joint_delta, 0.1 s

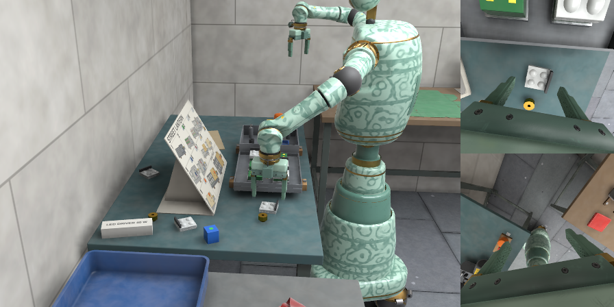R joints 127 71 -113 105 -117 117 -157, 419 -398 309, 1 0 -100, -50 -87 -1, 110. L joints 60 94 -93 70 125 -66 -94, 256 695 58, 0 0 -100, -99 -11 0, 86. Torso joints 396. Base. Camera -112 2054 792, 32 -86 -39, -94 -35 0

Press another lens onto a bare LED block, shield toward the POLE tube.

L500501501502499500505500 B500500500
